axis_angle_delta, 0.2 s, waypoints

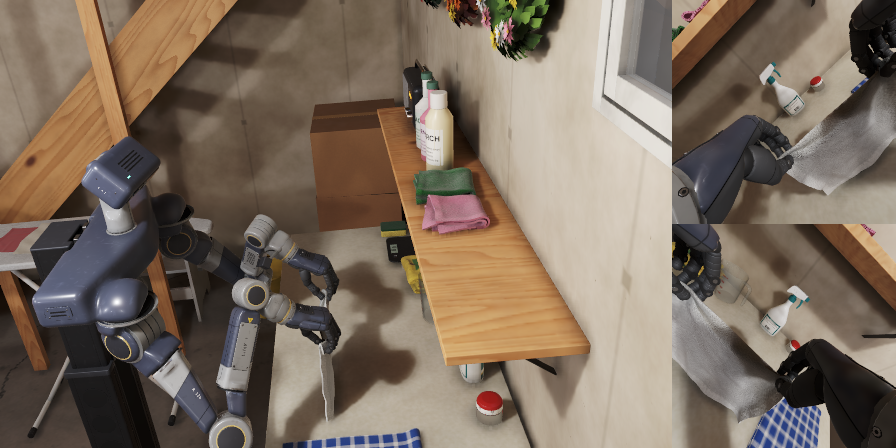R 466 -96 227, 16 3 -99, 97 20 16, 0, tips 17 46 122, 21 61 126, 3 58 125, -12 53 122, -28 56 109. L 466 105 228, 17 -3 -99, -97 18 -17, 2, tips 18 -44 122, 23 -62 126, 5 -60 125, -13 -55 122, -28 -56 109. Base. Camera 560 -1302 1170, -3 89 -46, 100 -2 -9

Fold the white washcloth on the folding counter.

right position: 0.1 -0.1 0.0; rotation: -0.81 0.55 -0.19 0.1; thumb: 0.2 2.4 -1.3; index: -0.1 -2.0 -0.8; middle: 0.1 -0.9 -0.4; ring: 0.0 0.0 0.0
left position: 0.1 0.0 0.0; rotation: 0.97 -0.23 0.04 0.1; gripper: 0.0; thumb: 0.1 -2.5 -1.3; index: -0.3 2.0 -0.8; middle: 0.0 1.0 -0.5; ring: 0.0 0.0 0.0; little: 0.0 0.0 0.0
base: 0.0 0.0 0.0
